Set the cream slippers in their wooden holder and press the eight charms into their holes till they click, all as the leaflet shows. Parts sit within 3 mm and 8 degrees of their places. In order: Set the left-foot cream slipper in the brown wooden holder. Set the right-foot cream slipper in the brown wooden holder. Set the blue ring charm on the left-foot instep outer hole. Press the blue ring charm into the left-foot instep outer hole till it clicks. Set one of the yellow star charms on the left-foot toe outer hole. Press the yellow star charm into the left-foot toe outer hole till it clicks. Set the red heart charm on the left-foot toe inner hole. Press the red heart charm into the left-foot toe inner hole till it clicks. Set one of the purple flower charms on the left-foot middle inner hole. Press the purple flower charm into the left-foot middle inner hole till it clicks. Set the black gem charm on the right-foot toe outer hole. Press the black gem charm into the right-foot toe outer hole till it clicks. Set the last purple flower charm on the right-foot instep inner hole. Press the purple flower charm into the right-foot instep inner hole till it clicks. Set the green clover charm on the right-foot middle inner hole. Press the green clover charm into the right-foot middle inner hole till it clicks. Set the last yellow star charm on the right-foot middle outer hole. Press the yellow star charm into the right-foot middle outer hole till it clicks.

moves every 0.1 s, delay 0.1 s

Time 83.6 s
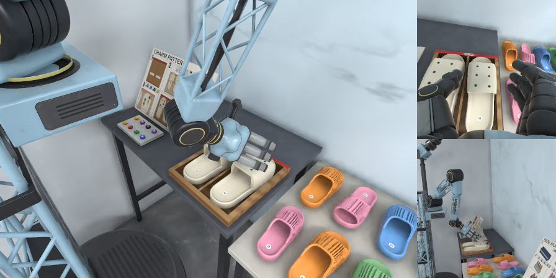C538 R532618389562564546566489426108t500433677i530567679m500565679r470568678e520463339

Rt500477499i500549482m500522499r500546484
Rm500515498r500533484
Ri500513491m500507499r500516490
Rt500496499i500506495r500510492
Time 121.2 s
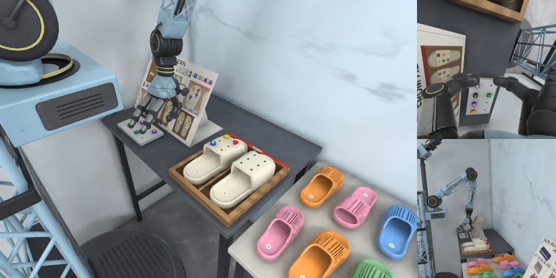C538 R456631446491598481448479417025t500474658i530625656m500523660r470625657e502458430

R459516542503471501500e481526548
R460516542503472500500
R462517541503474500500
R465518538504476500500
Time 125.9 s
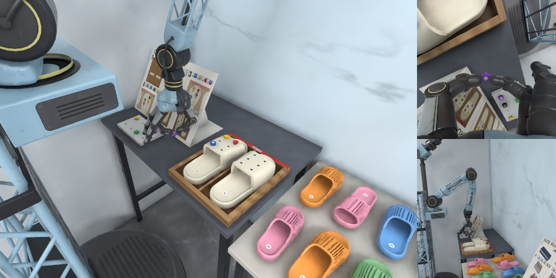C538 R475634428493600494401492488013t500479658i530600674m500516660r470600674e510455411

R543491469497537497500e503483462
R544490471497536497500e499483467
R545490473497536498500e498484469
R545490477498536498500e501488464
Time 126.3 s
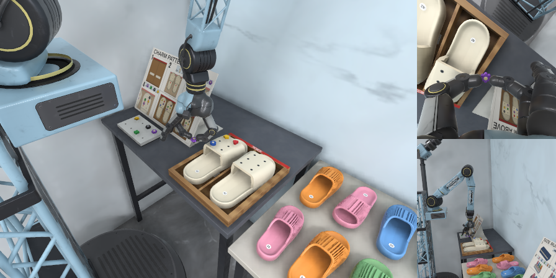C538 R494630415493600494410496543013t500479658i530600674m500516660r470600674e510448396

R544491484499537498500e506494456
R543491490500537499500e508499453
R539493500501535501500e508504458
R533496511502534502500e508507472
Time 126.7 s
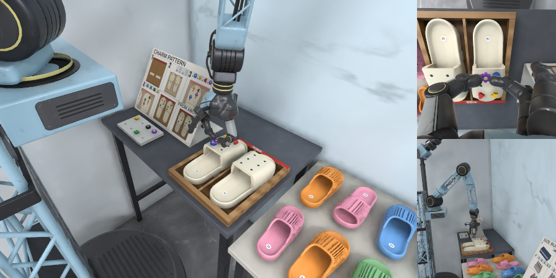C538 R512626411491600498446497584013t500479658i530600674m500516660r470600674e513447376

R524503515502527502500e509510489
R516510514502518502500e510513499
R508509509501509501500e507510502
R502504503
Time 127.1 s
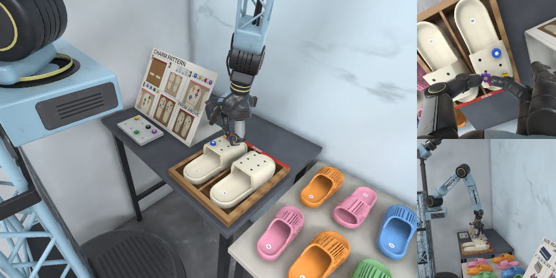C538 R520629416488599503474494596013t500479658i530600674m500516660r470600674e517452373

hold
R499500500501500499500
hold
hold
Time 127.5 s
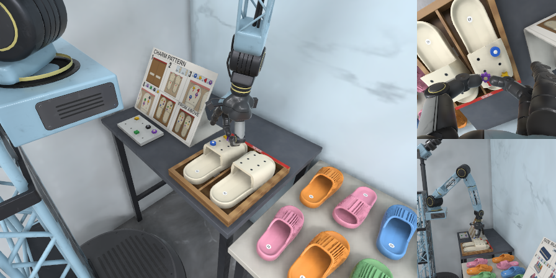C538 R520629416489599503475494597013t500479658i530600674m500516660r470600674e517452374

R500503500500500501500
R500506501
R500507500
R500507500
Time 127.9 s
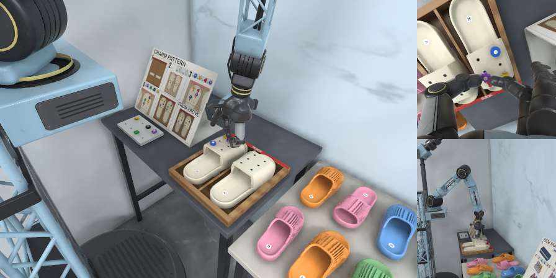C538 R520631416488599503475494597013t500479658i530600674m500516660r470600674e518454374

R499507500500500501500
R499507500
R500505499
R500504499
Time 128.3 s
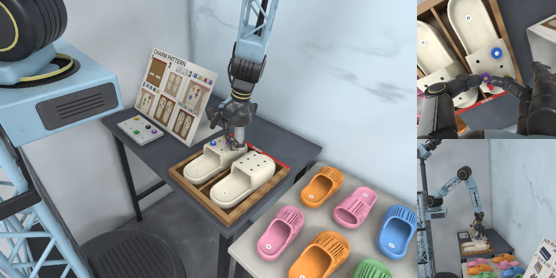C538 R520634416487599503475493597013t500479658i530600674m500516660r470600674e520456374

hold
hold
hold
Rm500497499
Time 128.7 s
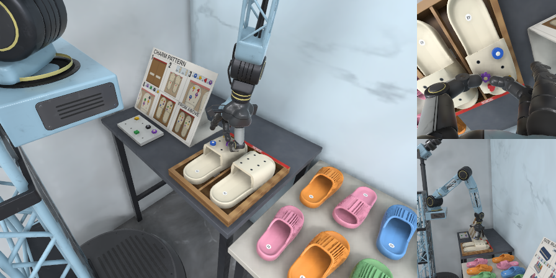C538 R520634416487599503475493597013t500479658i530600674m500516660r470600674e520457375

Rt500501500m500499500
R500499500t500499500m500501500
hold
R500496502t500498500m500501500
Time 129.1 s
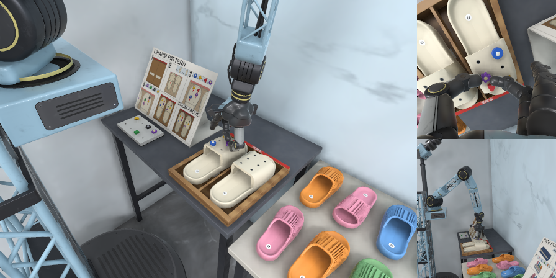C538 R520634416487599503475494597014t500479658i530600674m500516660r470600674e520457375

R499494504t500496500i500510494m500505500r500510494
R497495509t500495500i500516490m500507500r500516490
R495499513t500497500i500516489r500516489
R496503511i500515489r500515489
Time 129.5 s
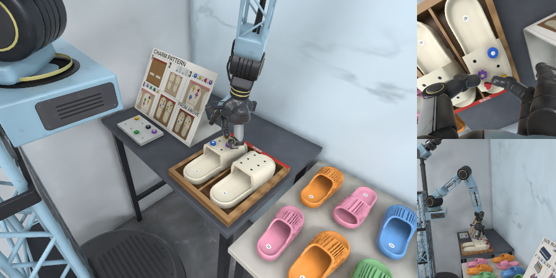C538 R519633420487599503475493597024t500475658i530613666m500522660r470613666e519455377

R498506506i500510492r500510492
R499507501i500507494
R500508498r500503497
R500510497
